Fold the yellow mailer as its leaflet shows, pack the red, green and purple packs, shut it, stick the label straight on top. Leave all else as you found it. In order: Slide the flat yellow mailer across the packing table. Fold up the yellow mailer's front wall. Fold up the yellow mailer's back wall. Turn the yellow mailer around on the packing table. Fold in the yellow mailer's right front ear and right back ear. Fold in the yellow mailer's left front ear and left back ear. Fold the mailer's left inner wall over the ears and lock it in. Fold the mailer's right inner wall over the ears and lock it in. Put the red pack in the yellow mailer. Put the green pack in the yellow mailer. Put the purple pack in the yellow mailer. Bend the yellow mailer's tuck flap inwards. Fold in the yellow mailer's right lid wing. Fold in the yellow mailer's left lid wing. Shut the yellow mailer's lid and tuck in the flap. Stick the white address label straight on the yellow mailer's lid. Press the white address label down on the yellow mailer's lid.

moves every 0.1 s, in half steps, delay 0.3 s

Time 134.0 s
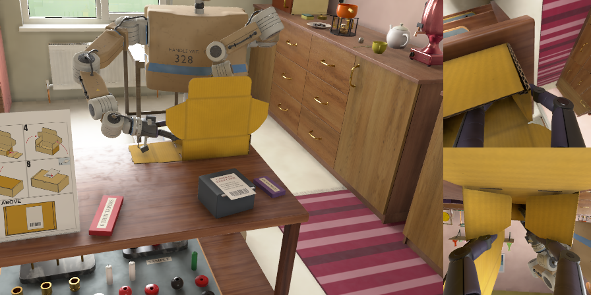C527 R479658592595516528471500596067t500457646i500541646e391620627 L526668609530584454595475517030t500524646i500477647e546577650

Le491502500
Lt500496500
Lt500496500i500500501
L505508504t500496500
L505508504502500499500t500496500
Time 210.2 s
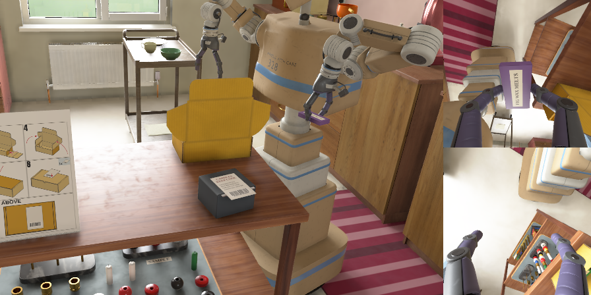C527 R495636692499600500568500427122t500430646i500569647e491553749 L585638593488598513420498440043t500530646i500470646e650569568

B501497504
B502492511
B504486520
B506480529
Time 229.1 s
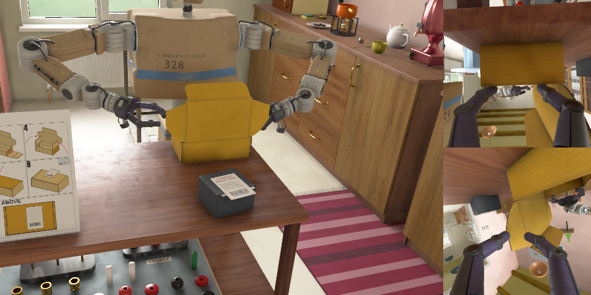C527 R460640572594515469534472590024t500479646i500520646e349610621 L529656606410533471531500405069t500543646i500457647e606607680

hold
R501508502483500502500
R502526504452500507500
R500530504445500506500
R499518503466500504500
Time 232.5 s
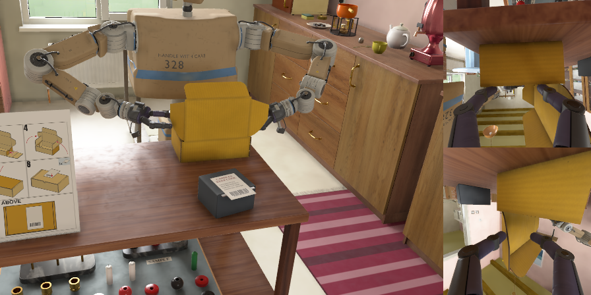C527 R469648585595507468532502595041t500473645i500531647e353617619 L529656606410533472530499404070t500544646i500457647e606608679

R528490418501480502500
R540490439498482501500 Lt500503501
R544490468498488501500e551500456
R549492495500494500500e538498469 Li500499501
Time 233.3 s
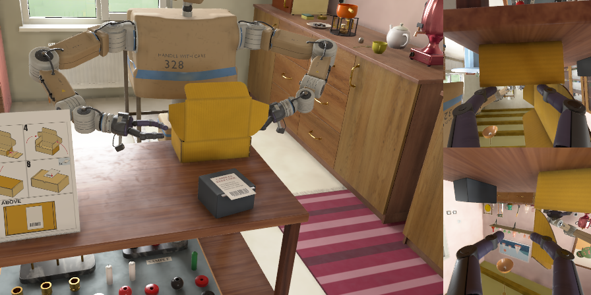C527 R465646561600507493507503600045t500469646i500531647e362614609 L529656606410533471530499405070t500543646i500456646e606608680

R536476540500490500500
R545474526501490502500
R540476516500492500500
R523486506500496500500i500503501
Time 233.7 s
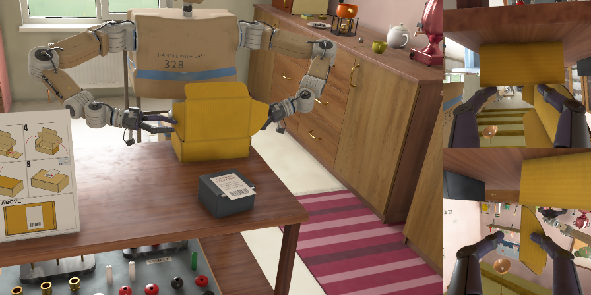C527 R470644569600507494505503600045t500469646i500530646e362613609 L529656606410533471530499405070t500544646i500457647e606607680

Ri500504501
Lt500503501
hold
Rt500505500i500497501 Li500500501
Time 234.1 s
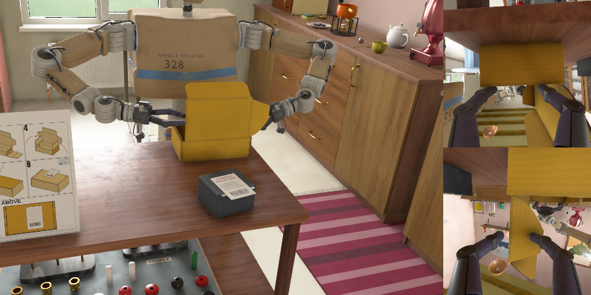C527 R478640574600507501499503600044t500469646i500529646e365612607 L529656606410533471530499405070t500544646i500457647e606607680

R511496503t500512500i500489501
R522496504t500512500i500488500
R529496503t500513500i500487500 Lt500503500
R530496505t500503499i500496499
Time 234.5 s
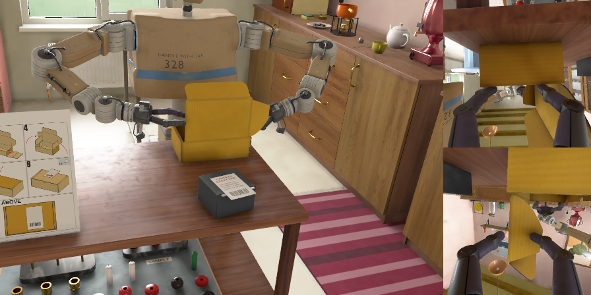C527 R478640574600507501499503600044t500470646i500530647e365612607 L529656606410533471530499405070t500543646i500457647e606607680

R531498509500498500500t500505497i500493497
R534498509500496500500t500505497
R536500509501494502500t500507498i500494497
R534500509501492502500t500508498i500494497 Li500501500
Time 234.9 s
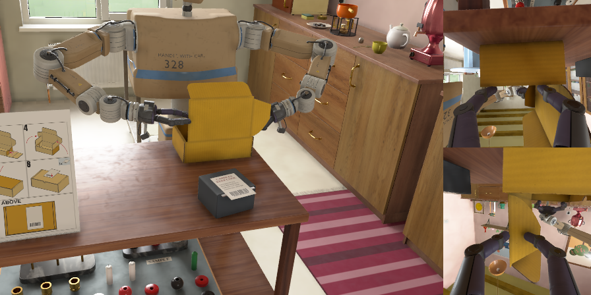C527 R482639573600507500500503600024t500478647i500519647e367613605 L530656606410533470531500405070t500544646i500457647e606607680

R527500504t500508498i500493498
R515498503t500507498i500493499
R511498503t500507499i500494499 Lt500502500
R509498504500498500500t500507498i500493498
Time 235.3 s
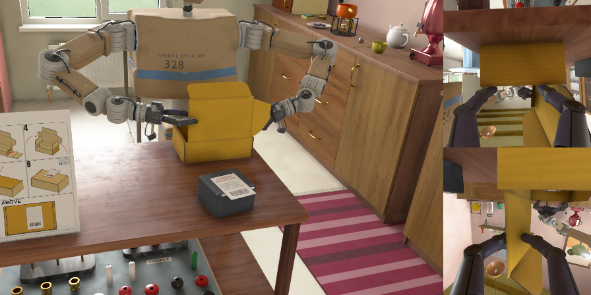C527 R487639574600508503497503600015t500482645i500514643e372613603 L530656606410533470532500405070t500544646i500457647e606607680

Rt500507498
Ri500493498
Rt500506499 Lt500501501
hold
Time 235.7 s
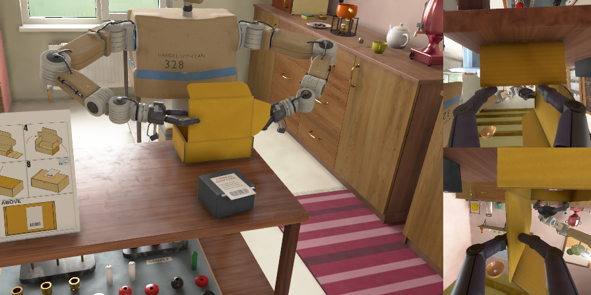C527 R489639574600508504496503600005t500487643i500509643e373614602 L530656606410533470532500405070t500544645i500457646e606607680

R501498502500500500500
Rt500507498i500493497 Lt500501501i500501501
Ri500492497
Ri500491497
Ri500492497
Rt500503499i500496498
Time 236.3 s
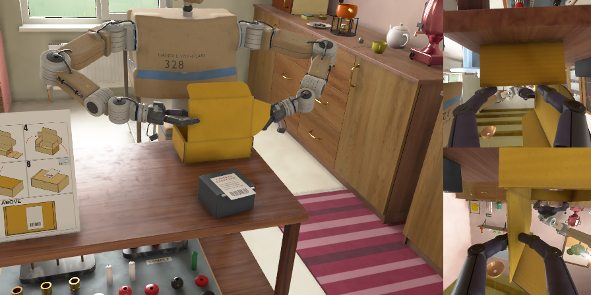C527 R488639573600508504496503600004t500488644i500509643e373614602 L530656606410533470532500405070t500544646i500457646e606607680

Rt500499500i500501500
Rt500497500i500503500
Rt500496500i500505500
Rt500493501i500510502
Rt500491501i500514503 Lt500500501
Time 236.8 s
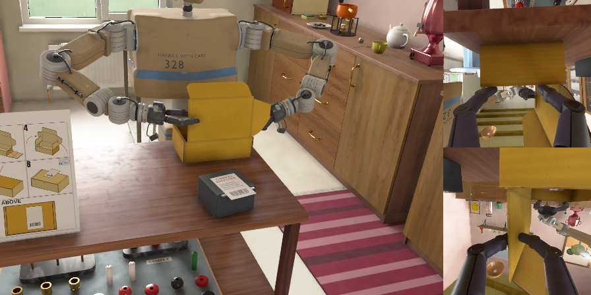C527 R488639573600508504496503600005t500487644i500509644e373613602 L530656606410533470531500405070t500544646i500457647e606607680

Rt500491502i500514504
Rt500497501i500512503
R486498498500506500500i500509502
R466500495500512500500
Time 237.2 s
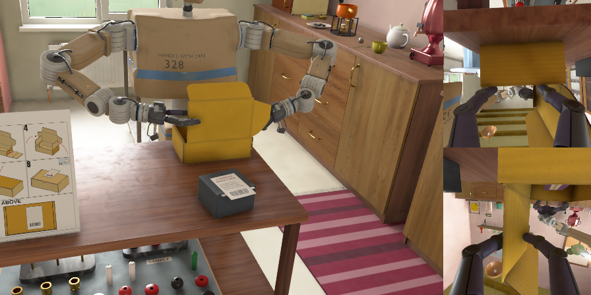C527 R489639574600508504496503600025t500478645i500519645e373614602 L530656606410533470531500405070t500544646i500457647e606607680

R437500487500516500500i500502501 Li500500501
R417500478500516500500i500499500
R418498481500512500500i500497500 Lt500499500
R437500492i500494499 L498520505
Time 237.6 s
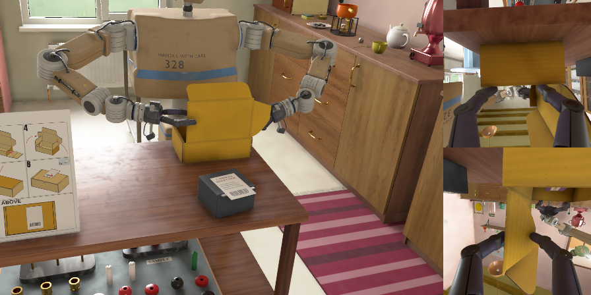C527 R486639573600508500500503600037t500476646i500530647e370613604 L530656606410533471531500405070t500544647i500457647e606607680

R460512514500490509500i500494499 L500512504t500499499
R475528540499472521500 L500502504
R485542566499452532500 L500488504i500499500
R488550582500438540500e538456465 L500476504
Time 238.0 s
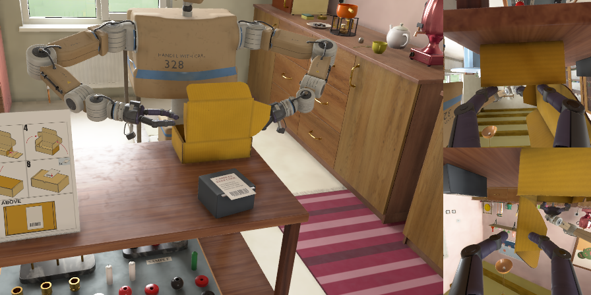C527 R469640570599508492508503600034t500476646i500526647e360612611 L530656606410533471531500405069t500544647i500458647e606607680

R492538567500450534500e541458466 L499474503500498500500
R495516534 L501484502
R499502512500492504500
hold
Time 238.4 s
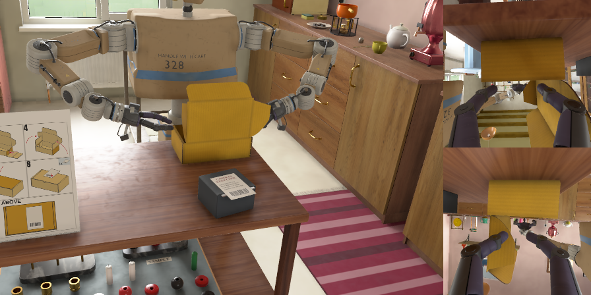C527 R466650583592530524474501597031t500476646i500524647e361607609 L530653606411534471531500405069t500543646i500457647e607606681

hold
hold
hold
R504500503t500492500i500508500 L527482513t500491500i500508499
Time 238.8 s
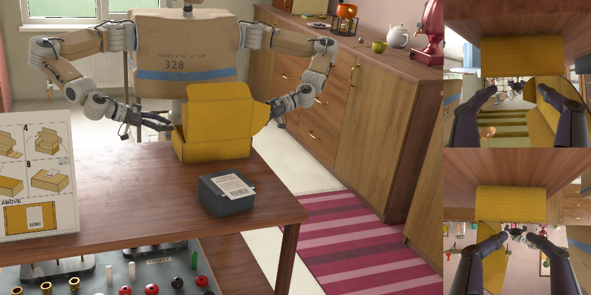C527 R466651586589533530468500595031t500476646i500523647e364604606 L530652606411534470532500405070t500543646i500457647e607605681

R506502504t500480500i500519500 L553468520t500488500i500512499
R510502506t500482500i500518500 L555468519498496501500t500499500i500502500
R510502506 L541478510496488505500t500495499i500508499
R510502506 L532486497491474509500t500497500i500504500
R510502506 L532488488489462513500t500494500i500508499
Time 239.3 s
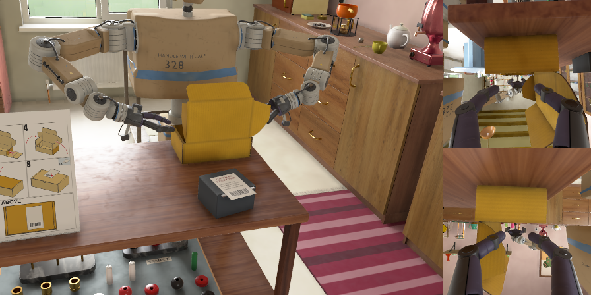C527 R466651586589534530468500595039t500471646i500527647e364604606 L533650607411534470532500405061t500538646i500461647e608603685

R510502506 L528492484486450516500t500498501i500501501
R507502505 L522494477482442518500t500495499i500509499
R506502504 L518498473480436522500t500501500i500499500
R506500504 L513498473481440521500i500498500e496536505
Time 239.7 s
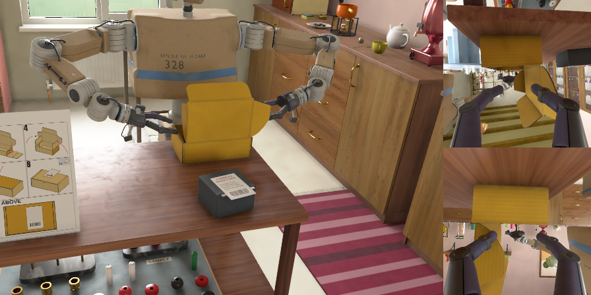C527 R469652587589534530468500595069t500457646i500542647e366605605 L543646607415528454547498412046t500532646i500469646e611605695

L509498482489460513500e495526496
Le495514491
L498498501498496501500
hold
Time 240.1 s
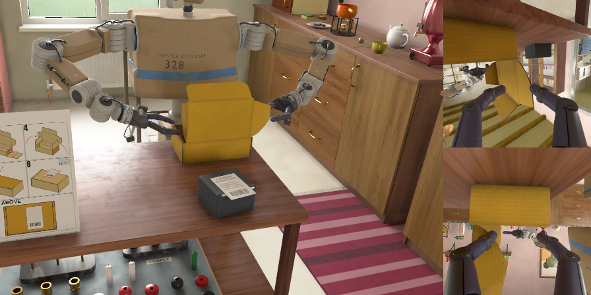C527 R470653587589534530468500595069t500457646i500542647e367605605 L547645602435512425576497435041t500530645i500472646e611612703

hold
hold
hold
hold
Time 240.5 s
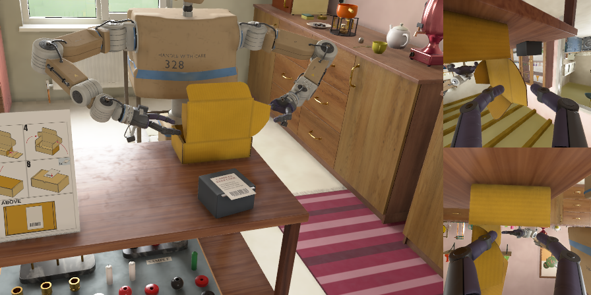C527 R470653587589534530468500595069t500457646i500542647e367605605 L549644600445507417583497445045t500532646i500470646e611614702

R498498501
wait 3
R500506500 L501504484503500501500
R501516497 L501508468505500502500
R504522498500498500500 L495510464505498502500
R504524503 L484508470505498502500
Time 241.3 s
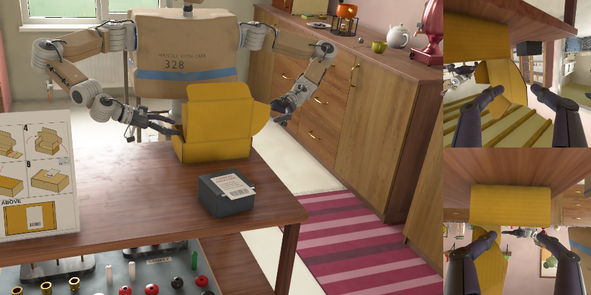C527 R470653587589534530468500595069t500457646i500542647e367605605 L548645600445507417583498445045t500532646i500470646e611614702

R503522505 L471504479
R503526505 L464500483
L457500491
R502526504498502505500 L454498503
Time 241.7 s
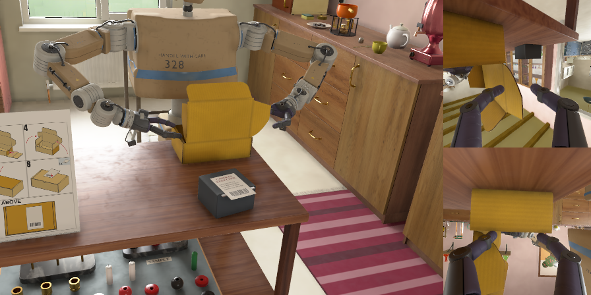C527 R471655586589533531467500594070t500457646i500543646e369607604 L547647593445509417584501445045t500532646i500470646e610615696

L462498522
Ri500500501 L472496537e503500510
L474496545e505496513
L470496542t500498500e502504513
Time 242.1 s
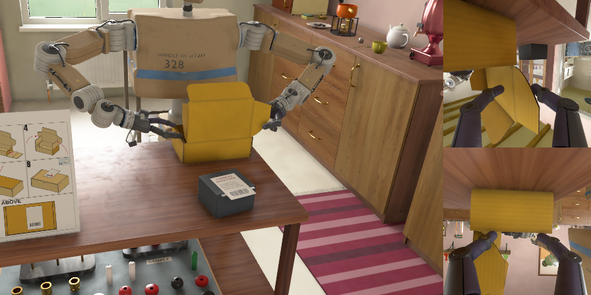C527 R472656586590532531467500594070t500457646i500543646e369608603 L538647592446510417584501445045t500532646i500470646e608618691

L464496534e499508503
Rt500499501i500499502 L459496526t500495500e495512491
L452494511t500493500e490516476
L450496499t500492499
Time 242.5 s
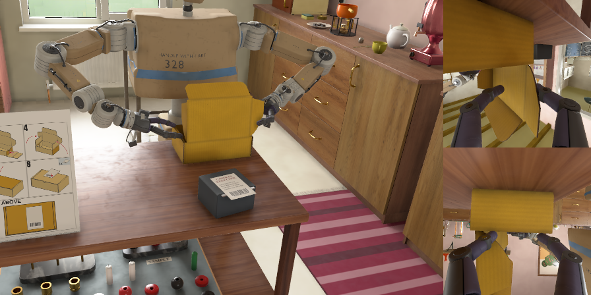C527 R472656586589532532467500594070t500457646i500544646e369607603 L534647599446510416584501446049t500535646i500470646e609618693

L463496494
L480496497t500493499
L491496500t500492499
Rt500498500 L496496500
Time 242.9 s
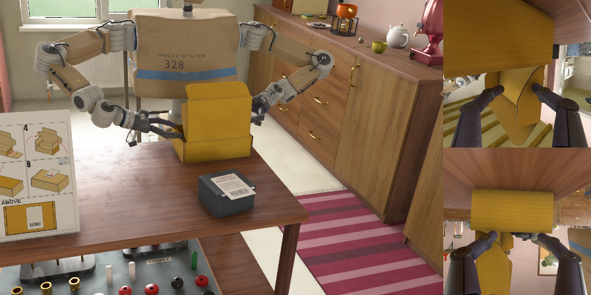C527 R472655586589532532466500594070t500457646i500544646e369608603 L525647601446510416584501446048t500534647i500470646e607621690

Ri500499502 L503496501500502500500
L514496506t500497499
L545496517500504500500t500499499
L577496528500506500500
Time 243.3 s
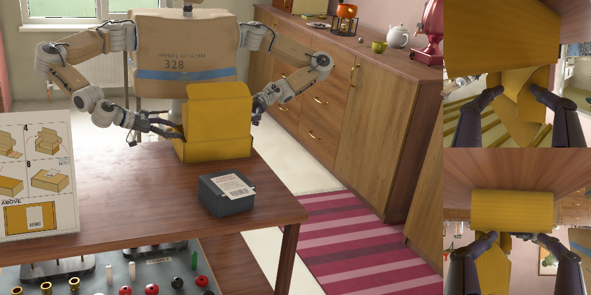C527 R472655587589532532467500594070t500457646i500543646e369608603 L523647601446510417584501446042t500529646i500470646e606622688

Ri500499501 L598494528500510500500t500501500
L599494521500514500500t500503501
Rt500498500 L589494499500518500500t500504501
Rt500498499 L576494472500520500500
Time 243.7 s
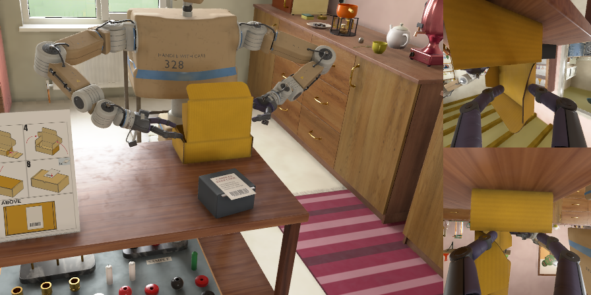C527 R472655586589531532466500594070t500457646i500543647e369608603 L532647604444510418583501444041t500527645i500469646e609618696

L557494439500522500500
L536494416500522500500e488504416
Rt500499500 L508492424500516500500e485504418
Ri500500501 L488494446500512500500e484502434
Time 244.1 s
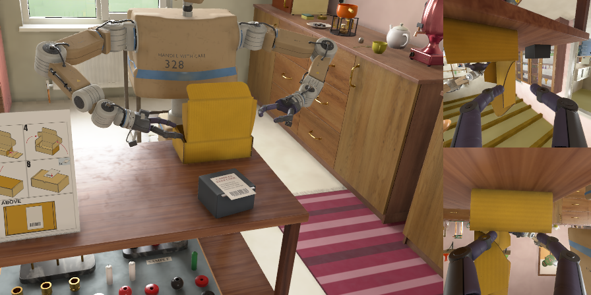C527 R472655587589532532467500594070t500456646i500543647e369608603 L552646602434510426574501433045t500531646i500469646e612612705

Ri500499500 L467494472500506500500e489504461
Rt500498501 L455492487500504500500
L451492510
L453488526
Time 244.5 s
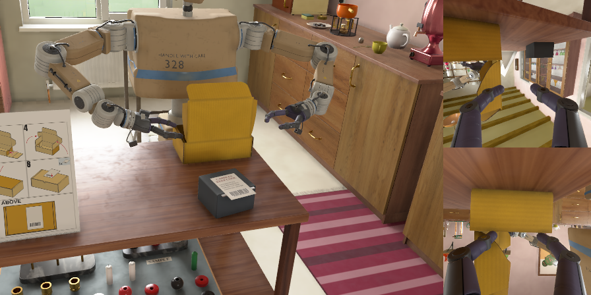C527 R472656587589532532467500594070t500457645i500543647e369608603 L553645589425509434566502425045t500531646i500469646e609613690

L453484526500502500500
L449478515500508500500
L449474497500510500500
L452474486500510500500i500498501
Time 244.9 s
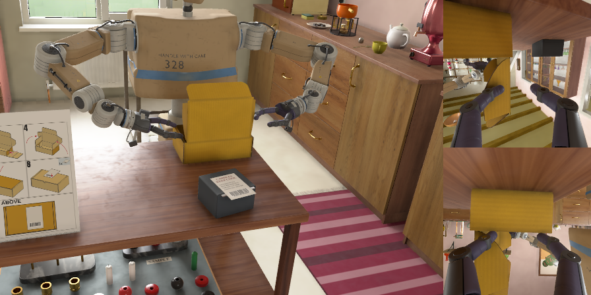C527 R472656587590532531467500594070t500457646i500543646e369608603 L543643591424509435565502424045t500531646i500470646e608613688

L471482488i500497501
Rt500498501
L496496500i500497501
Li500497501
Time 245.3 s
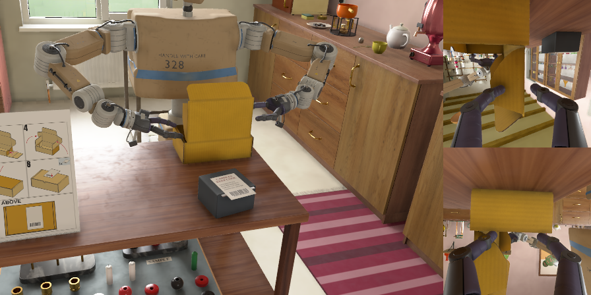C527 R472656587590532531467500595070t500457646i500543646e369608603 L534639590420509440560502420044t500531646i500471646e607612684

Lt500494500i500505501
L488498495t500488500i500512500
L481496489t500488500i500513500
L477496485t500501500i500513500
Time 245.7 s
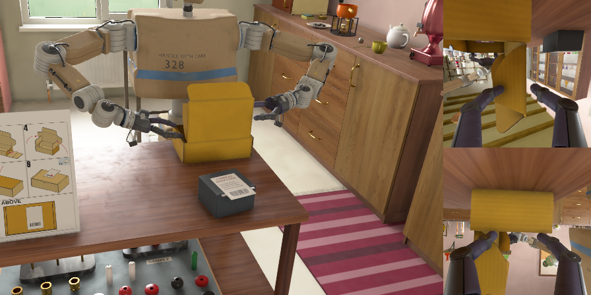C527 R472655587590532531468500595070t500457646i500543646e369608603 L533639590420509440560502420045t500531646i500470647e607612683

Rt500498500 L472496485500502500500t500497499i500503499
Ri500499501 L470498486t500492497i500507496
L470500486500504500500t500486496i500511494
L470502486500506500500t500486496i500512495
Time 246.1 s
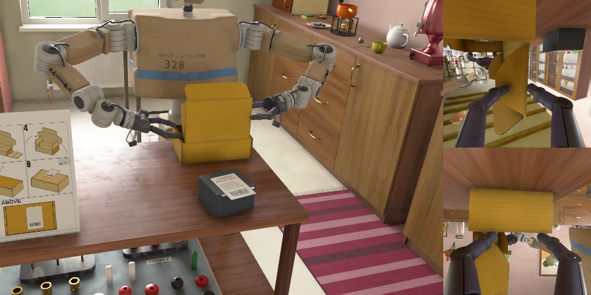C527 R472656586590532531468499595070t500456647i500543646e369608604 L531638588421509440561502420028t500525647i500480648e606612681

L472500485500506500500t500489497i500510497
L479498490t500491498
L486498494t500492499i500505499
L489500497
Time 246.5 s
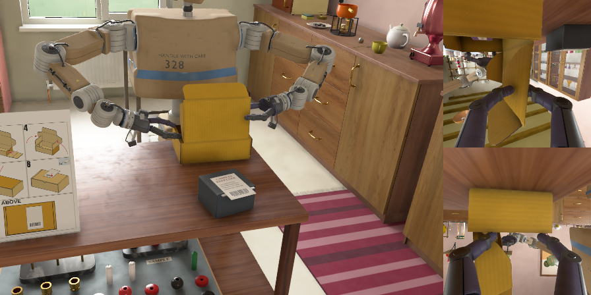C527 R471656586590532530468499595070t500457646i500544646e369608604 L526638585419509442558501419013t500518644i500489643e604613677

L490500498t500493499i500504500
Ri500498501 Li500505499
L489500501502502499500t500493498i500506499
Lt500492498
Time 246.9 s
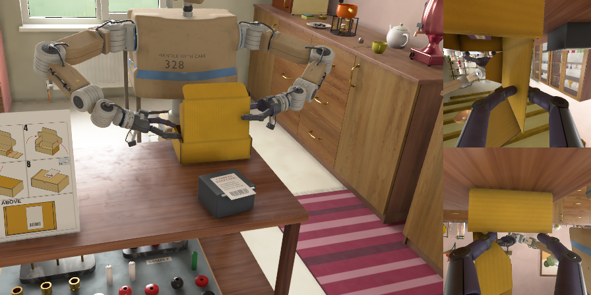C527 R471656586590532530468499595070t500457646i500543646e369608604 L525638584419509442558501418005t500514644i500492642e603613675

Ri500498502
L498498501500500500500
hold
Lt500491497i500507497
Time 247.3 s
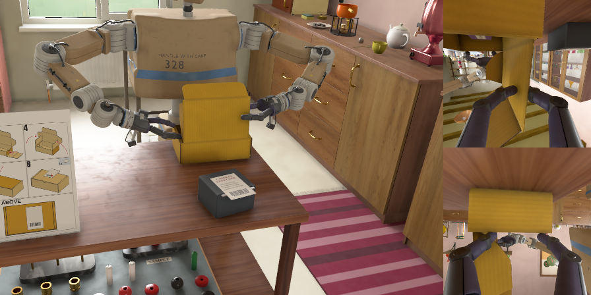C527 R471656586590532530468499595070t500456646i500543646e369608604 L525638584418509443558501418004t500514644i500493643e603613675

Ri500498501
hold
L498498501
hold
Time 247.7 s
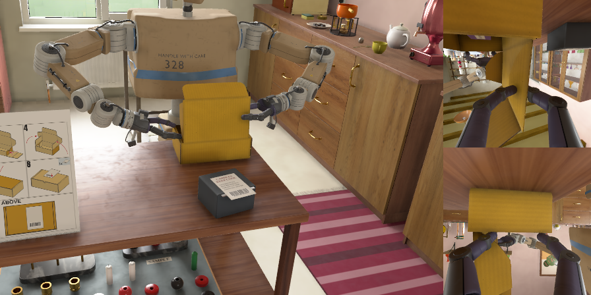C527 R471656586590532531468499595070t500457646i500543647e369608604 L525638584419509443558501418004t500513645i500492643e603613675

Ri500498500
hold
hold
L498498501
